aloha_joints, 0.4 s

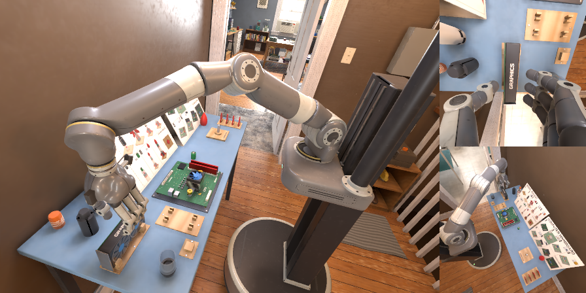R joints -24 59 34 57 -54 88 -154, 604 453 150, -5 -1 -100, -100 0 5, 53, tips 0 -41 176, 30 35 178, 0 35 178, -30 35 178. Torso joints 735. Base. Camera 283 764 672, 16 -82 -55, -96 -26 11
[-0.411, 1.023, 0.595, 0.990, -0.945, 1.543, -2.684, 0.35, 0.000, -0.041, 0.176, 0.030, 0.035, 0.178, 0.000, 0.035, 0.178, -0.030, 0.035, 0.178, 0.735, 0.000, 0.000, 0.000]

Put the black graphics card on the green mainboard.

[-0.408, 1.035, 0.595, 1.000, -0.941, 1.508, -2.666, 0.34, 0.000, -0.038, 0.176, 0.030, 0.036, 0.178, 0.000, 0.036, 0.178, -0.030, 0.036, 0.178, 0.735, 0.000, 0.000, 0.000]
